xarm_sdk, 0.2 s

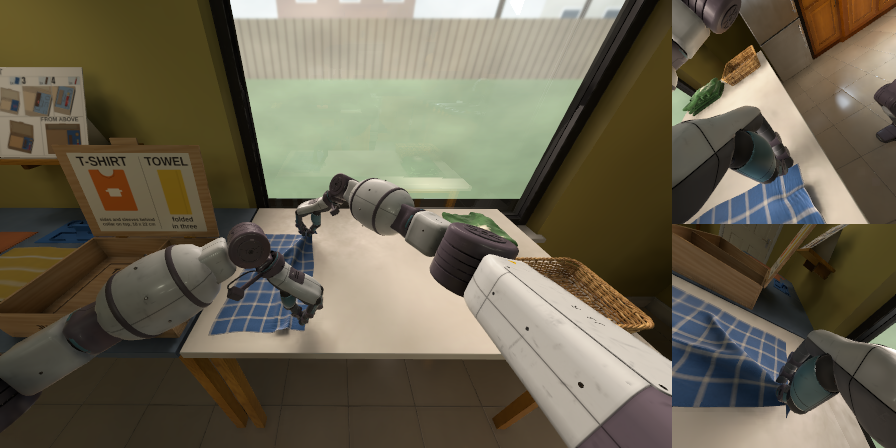R 944 114 46, 5 13 -99, 29 95 14, 0, tips 23 52 151, 30 69 154, 6 65 152. L 576 90 44, -1 9 -100, -1 100 9, 0, tips 16 -56 152, 29 -60 154, 4 -65 156. Base. Head 0 35. Camera 232 0 582, 82 0 -57, 0 -100 0
right.set_servo_cartesian([944.3, 113.8, 45.9, 172.1, 0.4, 163.0])
right.set_gripper_position(0)
right.move_thumb(22.6, 51.7, 151.0)
right.move_index(30.0, 68.7, 153.7)
right.move_middle(6.4, 65.2, 152.4)
left.set_servo_cartesian([576.5, 90.4, 43.7, 174.9, -0.3, -179.1])
left.set_gripper_position(0)
left.move_thumb(15.9, -55.9, 151.6)
left.move_index(29.4, -60.2, 153.8)
left.move_middle(4.4, -65.4, 155.7)
base.move(0.0, 0.0, 0.0)
head.move(0.0, 34.9)

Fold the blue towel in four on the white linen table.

right.set_servo_cartesian([948.5, 87.4, 46.0, 170.1, 0.3, 163.0])
right.move_thumb(24.6, 70.7, 143.0)
right.move_index(29.2, 53.8, 147.5)
right.move_middle(6.6, 61.3, 150.3)
left.set_servo_cartesian([579.4, 70.9, 45.8, 173.4, -0.3, -179.1])
left.move_thumb(20.4, -50.7, 152.6)
left.move_index(31.0, -65.5, 154.9)
left.move_middle(4.4, -66.4, 155.7)
base.move(-0.1, 0.0, 0.0)
